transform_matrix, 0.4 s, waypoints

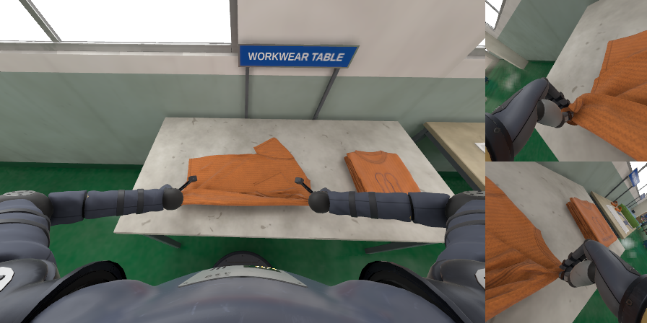R 394 -335 83, 1 -2 -100, 58 -81 2, 0, tips 14 36 125, 20 51 126, 3 51 126, -13 47 122, -28 49 109. L 411 313 82, 2 2 -100, -63 -78 -2, 0, tips 14 -35 124, 20 -49 125, 4 -48 126, -13 -47 122, -28 -90 109. Base. Head 0 55. Camera 123 0 792, 57 0 -82, 0 -100 0
right matrix: 0.814 0.581 0.009 0.394 0.582 -0.813 -0.017 -0.335 -0.003 0.019 -1.000 0.083; gripper: 0.000; thumb: 0.014 0.036 0.125; index: 0.020 0.051 0.126; middle: 0.003 0.051 0.126; ring: -0.013 0.047 0.122; little: -0.028 0.049 0.109
left matrix: 0.780 -0.626 0.017 0.411 -0.626 -0.780 0.017 0.313 0.003 -0.024 -1.000 0.082; gripper: 0.000; thumb: 0.014 -0.035 0.124; index: 0.020 -0.049 0.125; middle: 0.004 -0.048 0.126; ring: -0.013 -0.047 0.122; little: -0.028 -0.090 0.109
base: 0.000 0.000 0.000
head: 0.001 0.961

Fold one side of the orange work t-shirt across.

right matrix: 0.815 0.579 0.007 0.359 0.579 -0.815 -0.016 -0.335 -0.003 0.017 -1.000 0.048; thumb: 0.017 0.058 0.117; index: 0.020 0.038 0.121; middle: 0.004 0.045 0.123; little: -0.028 0.048 0.109
left matrix: 0.781 -0.624 0.015 0.376 -0.624 -0.781 0.015 0.313 0.002 -0.021 -1.000 0.047; thumb: 0.017 -0.053 0.118; index: 0.019 -0.038 0.121; middle: 0.005 -0.042 0.123; ring: -0.013 -0.047 0.121; little: -0.027 -0.090 0.109
base: 0.000 0.000 0.001
head: -0.001 0.960
